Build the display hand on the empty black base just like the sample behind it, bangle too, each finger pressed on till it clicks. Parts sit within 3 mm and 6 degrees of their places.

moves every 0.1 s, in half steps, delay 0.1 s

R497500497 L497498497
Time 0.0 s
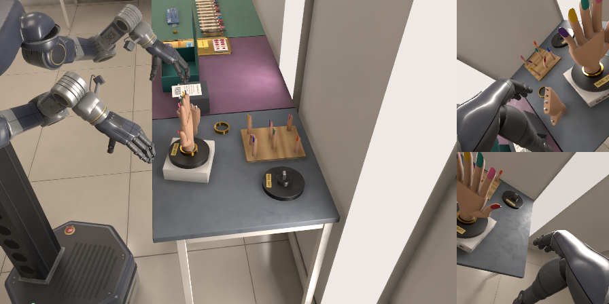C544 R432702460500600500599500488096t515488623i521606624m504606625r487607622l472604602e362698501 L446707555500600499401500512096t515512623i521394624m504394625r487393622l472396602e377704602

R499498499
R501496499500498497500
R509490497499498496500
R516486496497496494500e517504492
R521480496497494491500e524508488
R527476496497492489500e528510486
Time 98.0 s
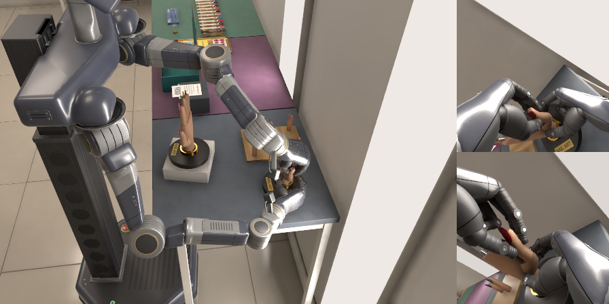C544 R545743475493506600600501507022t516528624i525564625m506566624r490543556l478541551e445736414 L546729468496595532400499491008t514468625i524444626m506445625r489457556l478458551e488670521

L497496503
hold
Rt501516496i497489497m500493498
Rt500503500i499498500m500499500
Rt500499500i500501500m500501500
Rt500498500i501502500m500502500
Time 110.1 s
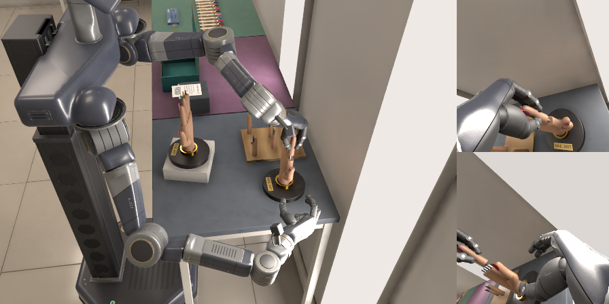C544 R547734443493506600600501507055t515512624i524582626m506582625r490541566l479539560e448728402 L545709475502600506414505448006t515464624i525445625m506442625r490457556l478458551e491661531

L497510503
L499512504
L499512504
L497510503500498500500
L497506503
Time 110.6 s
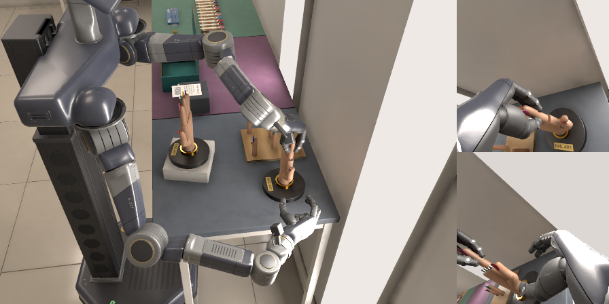C544 R547734443493506600600501507055t515512624i524582626m506582625r490541566l479539560e448728402 L544712475503599510416508447006t515464624i525445625m506442625r490457556l478458551e490663529

L499502501500498500500
hold
hold
hold
L496502501
L497508500500502500500t506479492i496512495m499513493
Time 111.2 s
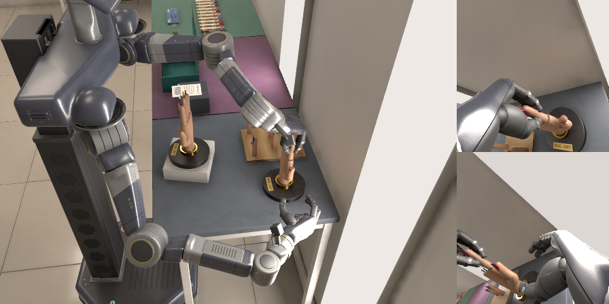C544 R547734443493506600600501507055t515512624i524582626m506582625r490541566l479539560e448728402 L544713475503599511416508446006t515464624i525445625m506442625r490457556l478458551e490663528

L499510501
L497512503
L497516503
L497522503
L497526503
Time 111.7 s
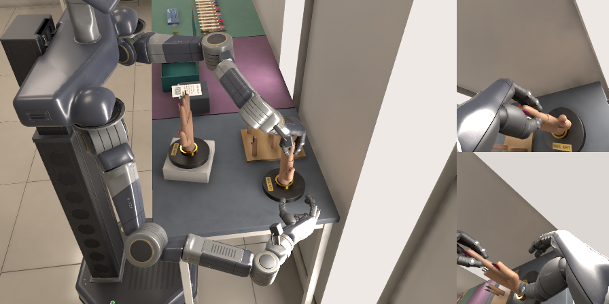C544 R547734443493506600600501507055t515512624i524582626m506582625r490541566l479539560e448728402 L544714474504599511416509447006t515465624i525445625m506443625r490457556l478458551e490664528

L497530503t502478491i496511495m499511495
L497532503
L497536503
hold
L497534506
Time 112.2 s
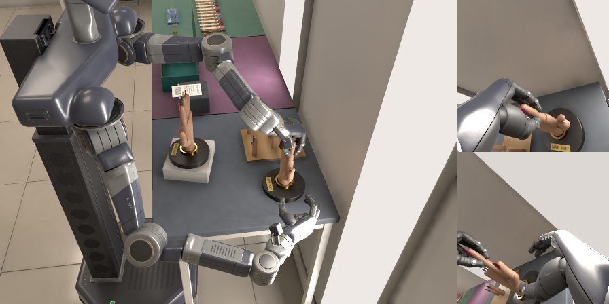C544 R546734443493506600600500507055t515512624i524582626m506582625r490541566l479539560e448727402 L544715474505599511416510447005t515463623i524444625m504442625r490457556l478458551e490665528

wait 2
L497520506
L497508506
L497500506e500492503
L496492504
L496492504
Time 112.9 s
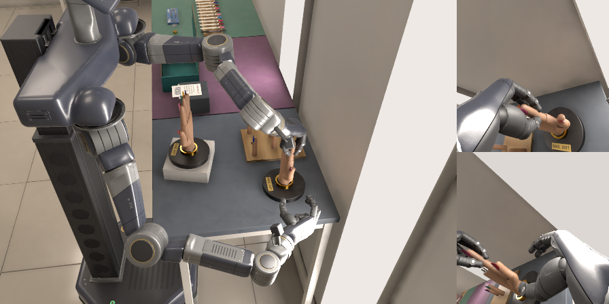C544 R547734443493506600600501507055t515512624i524582626m506582625r490541566l479539560e448727402 L544715474503599511416508447005t515463623i524444625m504442625r490457556l478458551e490664528

hold
L496494501
hold
hold
hold
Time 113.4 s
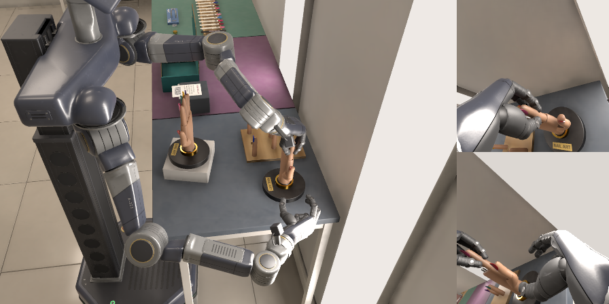C544 R547734443493506600600501507055t515512624i524582626m506582625r490541566l479539560e448727402 L544714475503599511416508447005t515463623i524444625m505442625r490457556l478458551e490664528

L497500503t502486495i498508497m501508496
L497504503t500497499i500502499m500502499
Lt500501500i500499500m500499500
Lt500502500i500498500m499497500
Lt500503500i499496500m500496500
Lt500505500i500493500m500495500r500500501l500500501
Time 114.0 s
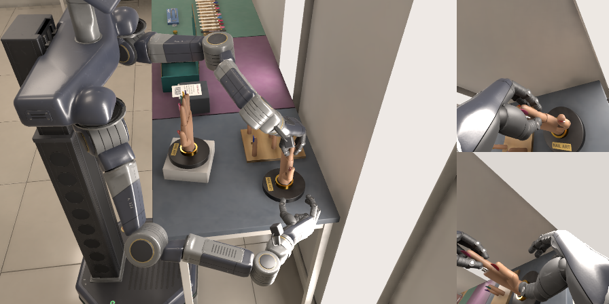C544 R547734443493506600600501507055t515512624i524582626m506582625r490541566l479539560e448727402 L544715474503599511416508447009t515465624i525443625m504440625r490457556l478458551e490664528

Lt500512500i501485500m501489500r500501502l500501504
Li499488500r500502506l501503504
Li499493500m501494500r500501504l500501504
Li499499500m501498500l500500503
L497486506t501501501r500502503l500500503
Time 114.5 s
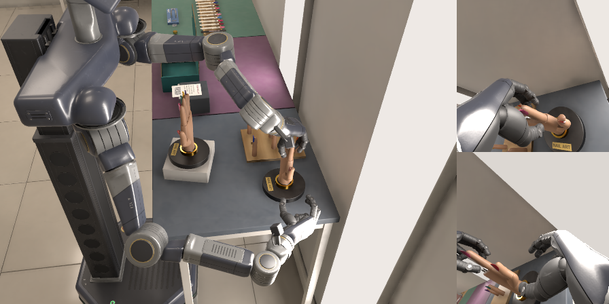C544 R547734443493506600600501507055t515512624i524582626m506582625r490541566l479539560e448727402 L544715475503599511416508447034t514477624i524428625m505429625r490459561l478461555e490664528

L496478516500502500500r500502504l501500502
L492492549497506500500l501500502
L489516583496510501500e519504605
L487532607494512503500r500499501e513506627
L484542616493512504500r500499501l500501501e501514633
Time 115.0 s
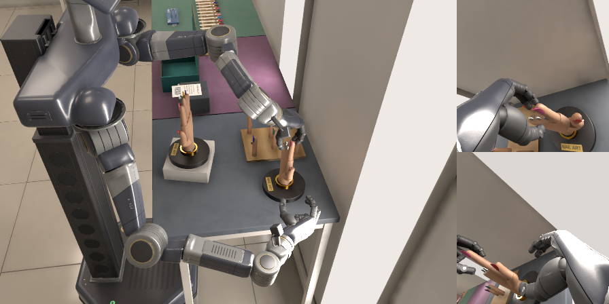C544 R547734443493506600600501507055t515512624i524582626m506582625r490541566l479539560e448727402 L543714484503600509414507450035t515478625i524428625m506428625r490461565l479460559e493663541

L483548617493512504500e489524634
L484548616494514503500e476524627
L485548613494514503500e463522623
L485544604496512504500e456520610
L489532578497508503500e464518577
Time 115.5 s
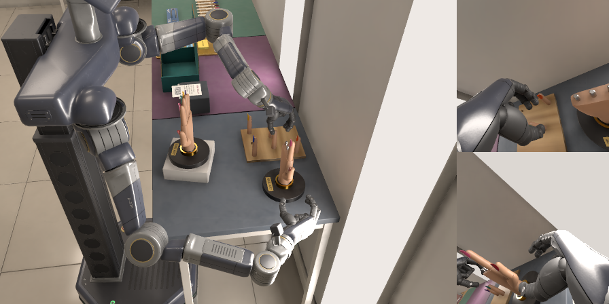C544 R547734443493506600600501507055t515512624i524582626m506582625r490541566l479539560e448728402 L539727515501600503408502461035t515478625i524428625m506428625r490460566l478461560e488668577

L492520549499504501500e475510544
L497510523
L499502507
L499498501500500500500
hold
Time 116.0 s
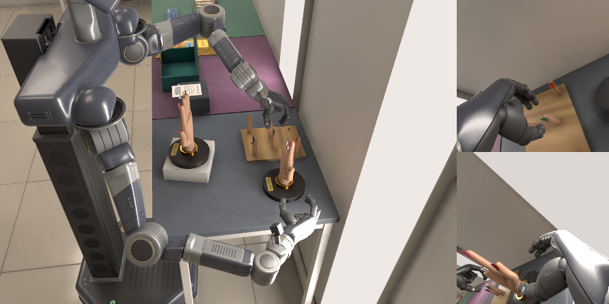C544 R547734443493506600600501507055t515512624i524582626m506582625r490541566l479539560e448727402 L538732527500600501406500465035t515478625i524428625m506428625r490460566l478461560e482670589

L499502501t500495500i500504500m500504500
L500514503t500494500i500505500m500505500
L501530501500502500500t500494500i500505500m500505500
L501542501t500495500i500505500m500505500
L499550501500502500500t500495500i500505500m500505500e501524496
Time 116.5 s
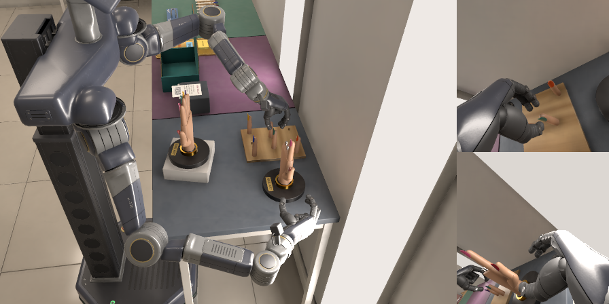C544 R547734443493506600600501507055t515512624i524582626m506582625r490541566l479539560e448727402 L538735527500600501406500465025t515473625i524433625m506433625r490460566l478461560e481672589

L499552501t500495500i500505500m500505500e501520496
L499548501t500495500i500505500m500505500
L499542501t500495500i500505500m500505500
L496534501t500495500i500505500m500505500
L497518503t500499500i500501500
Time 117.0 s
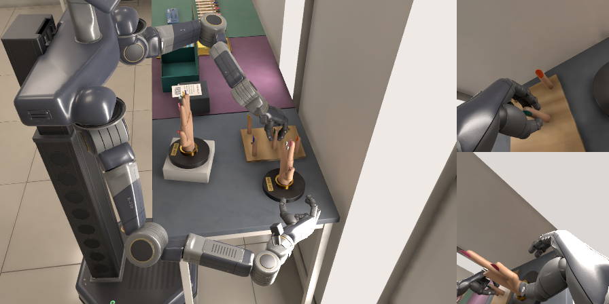C544 R547734443493506600600501507055t515512624i524582626m506582625r490541566l479539560e448727402 L538749527500600501406500466011t515466625i524440626m506440626r490460566l478461560e482679588

Lt500494498i499502499m500501499
L499502501t501489496i499504498m500503498r500500497l501499498
Lt501486495i499506498m500504497
Lr500500497l501499497
Lt501488496r500500497
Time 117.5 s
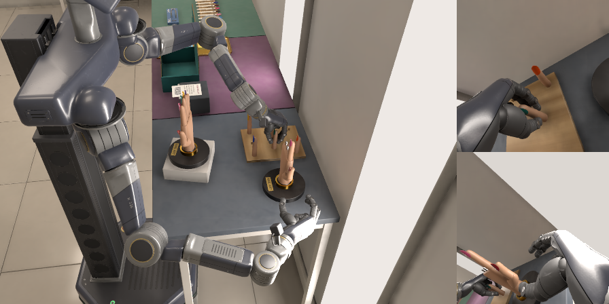C544 R547734443493506600600501507055t515512624i524582626m506582625r490541566l479539560e448727402 L538751527500600501406500466008t515465624i524442625m506442625r490460564l479461558e482680588

L499498501t502486496i498507498m500506498r500500497l500500498
L499482501t503479492i497510496m500509496r500500497l500500498
L499462501t503478491i497511496r500500497l500500498
L497438497t503477491i497513495m499510495l500499498e504464499
L496420484i498513495r500499497l500499498e509456492
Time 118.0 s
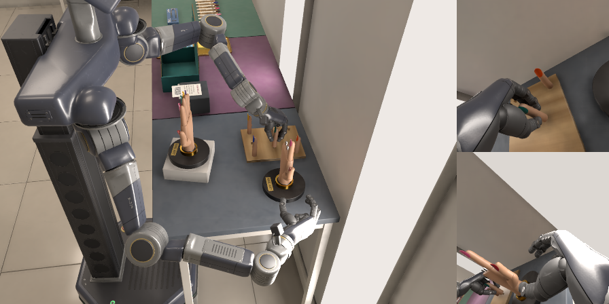C544 R547734443493506600600501507055t515512624i524582626m506582625r490541566l479539560e448727402 L538747527500600501406500466007t515464624i524441626m506442625r490460560l479460554e481679589

L493412456500502500500e519456473
L491412428t503478491l500499498e529460447
L491414411501504501500e533462428
L491418402m501509496r500499499e532466418
L496424401500504500500e528468408
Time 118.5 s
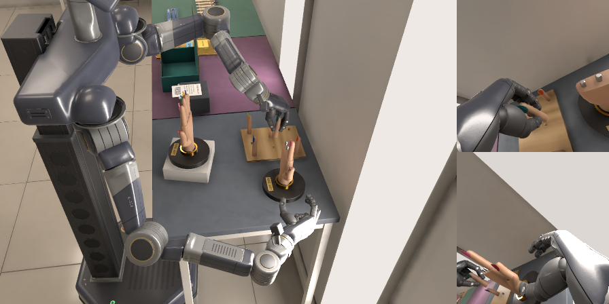C544 R547734443493506600600501507055t515512624i524582626m506582625r490541566l479539560e448727402 L537725513500600501405500468006t515463624i525441626m505443624r490459557l478458551e487667579

L503432402e521466407
L512450407500502500500t502479492i496514495m499509496r499498499
L525468414500502500500
L530488437
L526500464
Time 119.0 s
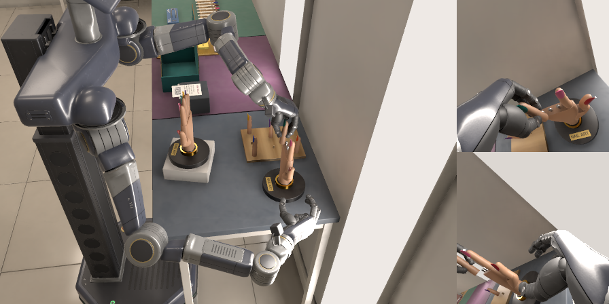C544 R547734443493506600600501507055t515512624i524582626m506582625r490541566l479539560e448727402 L540709487499600502405499470006t516463624i525441626m506443625r490457556l478458551e492660554

L514504486
hold
hold
hold
L494498500499512490500
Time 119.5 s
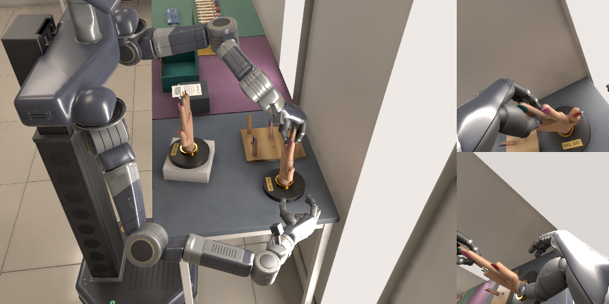C544 R547734443493506600600501507055t515512624i524582626m506582625r490541566l479539560e448727402 L544710481499600502404500470006t516463624i524441626m505443625r490457556l478458551e493661548

L490498498500522483500e500496528
L490502501500516489500e498494524
L494506503
L497510503
L499512501i497515494
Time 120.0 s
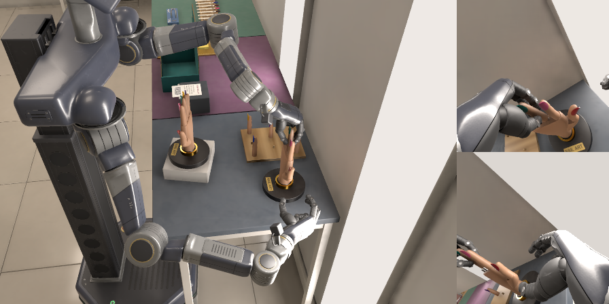C544 R547734443493506600600501507055t515512624i524582626m506582625r490541566l479539560e448727402 L543710481507600501402507481006t516463624i524441626m505443625r490457556l478458551e493661552

L499512501
L497510503
L497504503
hold
hold
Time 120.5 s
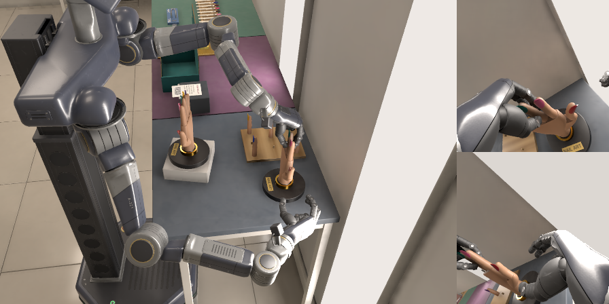C544 R547734443493506600600501507055t515512624i524582626m506582625r490541566l479539560e448727402 L543713481507600501402507481005t516463624i525441626m505443625r490457556l478458551e493662552

L499498501500496500500
L500500500501494501500
L500504500
L499506501
L497508503i496515494m500507497
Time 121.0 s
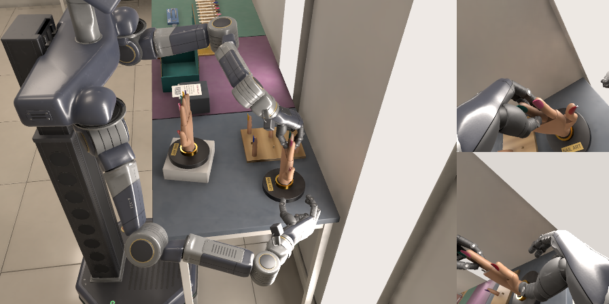C544 R547734443493506600600501507055t515512624i524582626m506582625r490541566l479539560e448727402 L543714481506600502403506478005t516463624i525441626m505444625r490457556l478458551e493663550

L497512503
L497516503
L499522501
L499526501501500501500
L497530503t502478491i497512496m500509496
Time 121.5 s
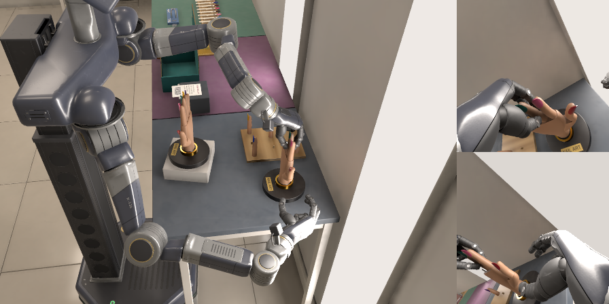C544 R546734443493506600600500507055t515512624i524582626m506582625r490541566l479539560e448727402 L543714481507600502403508478005t515463624i524441626m505444624r490457556l478458551e493663550

L497534503
L499538504
hold
hold
hold
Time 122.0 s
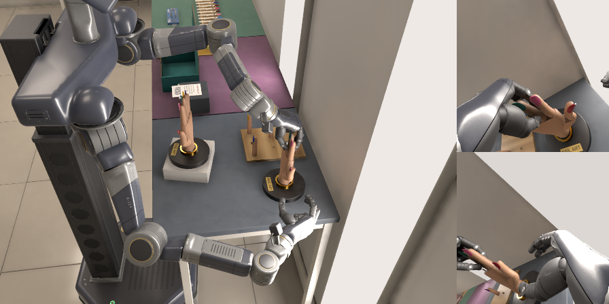C544 R546734443493506600600500507055t515512624i524582626m506582625r490541566l479539560e448727402 L543716481508600502403508478005t515462624i525440626m505444624r490457556l478458551e493664550

L499520504
L499510504
L500500503e499492501
L499492504
L497492503
hold
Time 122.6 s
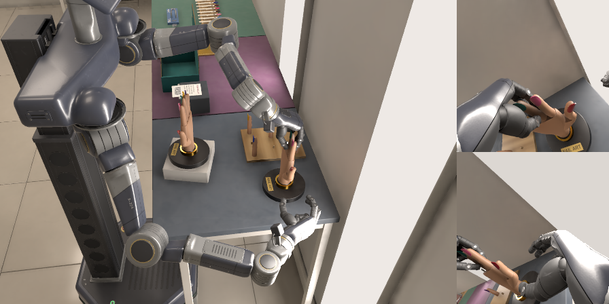C544 R547734443493506600600501507055t515512624i524582626m506582625r490541566l479539560e448728402 L544715481506600503403507478005t515462624i525440626m505444625r490457556l478458551e493663550

hold
hold
hold
hold
L497502503t502486495i498510497m500506497
L497504503t500496499i499503499m500502499
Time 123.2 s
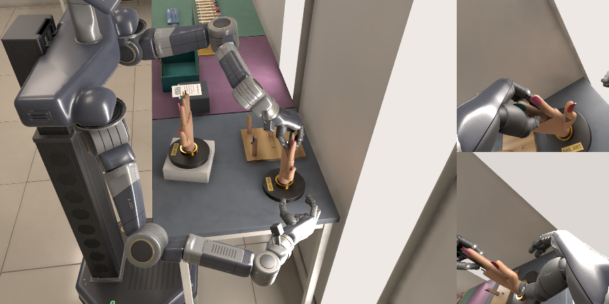C544 R547734443493506600600501507055t515512624i524582626m506582625r490541566l479539560e448728402 L543715481506600503403507478005t515462624i525440626m505444625r490457556l478458551e493663550

Lt500501500i500499500m500499500
Lt500502500i500498500m500497500
L499502501t500503500i500497500m500496500
Lt500504500i499496500m500495500
Lt500514500i499489499m501487500r500501502l500500503
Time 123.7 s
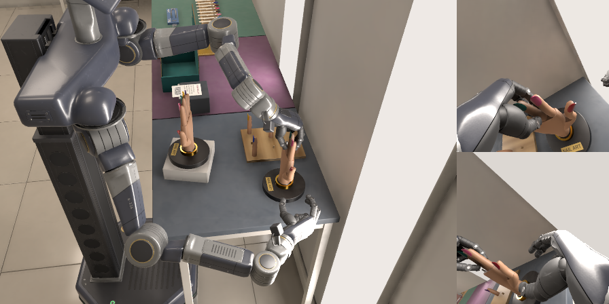C544 R547734443493506600600501507055t515512624i524582626m506582625r490541566l479539560e448728402 L543715481506600503403507478009t515464624i525437627m505442625r490457556l478458551e493663550

Li499492499r500502506l501502505
Lt500509500r500502504l501503504
L497496503r500502506l501502504
L494486506r500501505l501501504
L493476515500498500500m501500500l500500503
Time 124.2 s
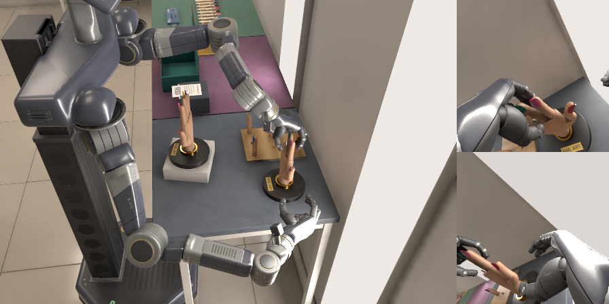C544 R547734443493506600600501507055t515512624i524582626m506582625r490541566l479539560e448728402 L543715481506600503403507478035t515478624i524428626m506428625r490459561l478461556e493663550

L480488548501496501500i500501500r500500502
L466506583503496503500r500500501e493496573
L458522606504494504500e488502590
L453532613504494504500e480508595
L453538613504494504500e473510593
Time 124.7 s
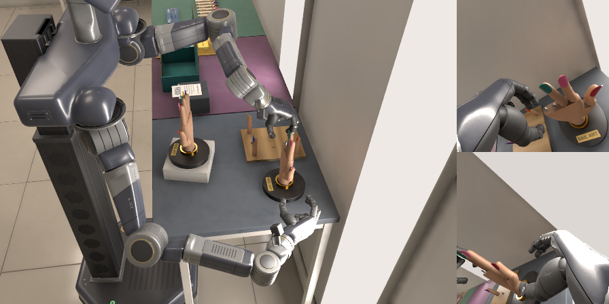C544 R547734443493506600600501507055t515512624i524582626m506582625r490541566l479539560e448727402 L537715496505600505403506475035t515478624i524428625m507428625r490460566l478461559e491662564

L455538614506494503500e465506593
L453540615506492503500e458510591
L452540614504492504500e449512591
L452538611504494504500e442510587
L458534603504494504500e440508578
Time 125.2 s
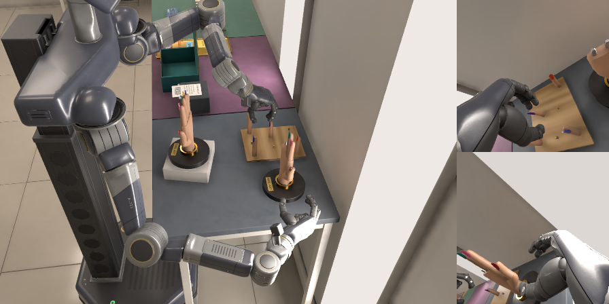C544 R547734443493506600600501507055t515512624i524582626m506582625r490541566l479539560e448727402 L524726527501600509405504469035t515478624i524429625m507428625r490460566l478461559e480664591

L468526576504496504500e453506555
L480518548503498503500e470504529
L491508523
hold
hold
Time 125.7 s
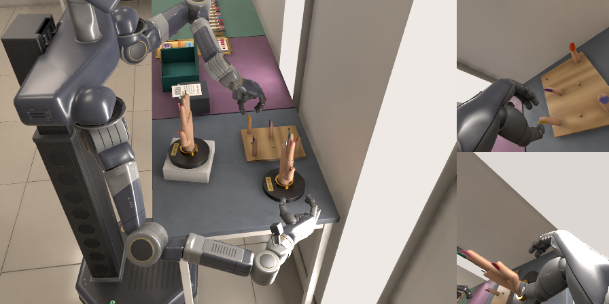C544 R547734443493506600600501507055t515512624i524582626m506582625r490541566l479539560e448727402 L517732545499599511406502466035t515478624i524429625m507428625r490460566l478461559e469666604

hold
hold
L497498500
hold
L499498499
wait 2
